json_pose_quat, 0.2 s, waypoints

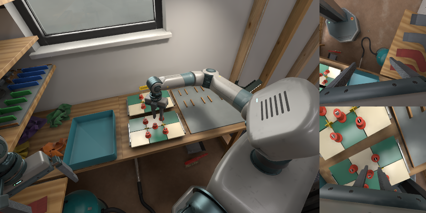R 595 -79 100, 0 0 -100, -89 -46 0, 37. L 435 479 315, 0 0 -100, 0 100 0, 128. Base. Camera 88 289 817, 56 -43 -70, -65 -75 -6
{"right": {"position": [0.595, -0.079, 0.100], "rotation": [0.000, -0.854, 0.521, -0.003], "gripper": 0.037}, "left": {"position": [0.435, 0.479, 0.315], "rotation": [0.001, -0.001, -1.000, 0.000], "gripper": 0.128}, "base": [0.000, 0.000, 0.000]}

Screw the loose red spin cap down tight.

{"right": {"position": [0.590, -0.062, 0.099], "rotation": [0.000, -0.905, 0.425, -0.002]}}
